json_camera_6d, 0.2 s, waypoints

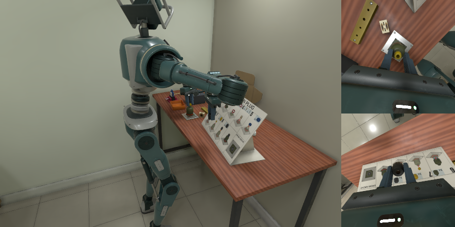R 213 14 1079, 4 89 46, -19 -44 88, 30. L 131 -67 1388, 15 93 33, -72 33 -60, 30. Base. Camera 674, -3 -89 -46
{"right": {"position": [0.213, 0.014, 1.079], "rotation": [-0.981, 0.119, -0.155, -0.192, -0.443, 0.876], "gripper": 0.030}, "left": {"position": [0.131, -0.067, 1.388], "rotation": [0.674, 0.150, -0.724, -0.723, 0.334, -0.604], "gripper": 0.030}, "base": [0.000, 0.000, 0.000]}

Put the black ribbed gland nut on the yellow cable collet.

{"right": {"position": [0.194, -0.015, 1.148], "rotation": [-0.862, 0.258, -0.436, -0.505, -0.380, 0.775], "gripper": 0.021}, "left": {"position": [0.132, -0.097, 1.383], "rotation": [0.675, 0.148, -0.723, -0.722, 0.334, -0.606], "gripper": 0.030}, "base": [0.000, 0.000, 0.000]}
